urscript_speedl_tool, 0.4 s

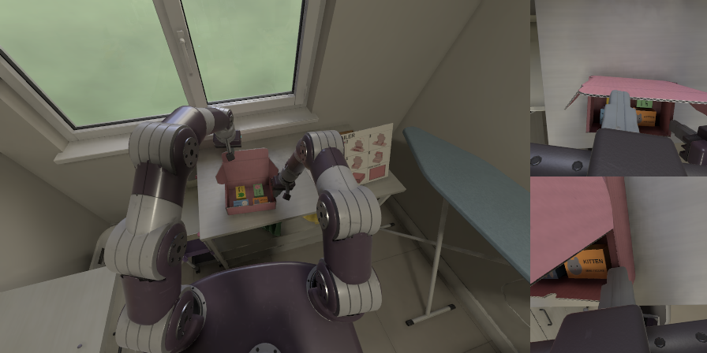R 50 756 495, -29 95 6, 94 28 18, 0. L -138 543 568, -2 93 36, 100 0 5, 0. Base. Camera 842, 0 78 62, 100 0 0

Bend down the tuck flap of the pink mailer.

speedl(in_tool([0.001, 0.001, 0.001, 0.01, 0.00, 0.00]), a=5) # right
rq_move(255) # right
speedl(in_tool([-0.025, 0.003, 0.009, 0.00, 0.00, 0.00]), a=5) # left
rq_move(255) # left
set_base([0.000, 0.000, 0.000])
